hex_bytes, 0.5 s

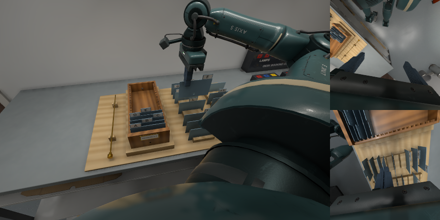R 79 284 435, -2 100 0, -19 0 98, 1. L -318 -15 -8, 0 100 0, -69 0 -72, 110. Base. Head -46 44. Camera 497, 0 70 72, 100 0 0

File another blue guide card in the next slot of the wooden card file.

D867CC7528068A8802FF4800800800800800800000800800800800800
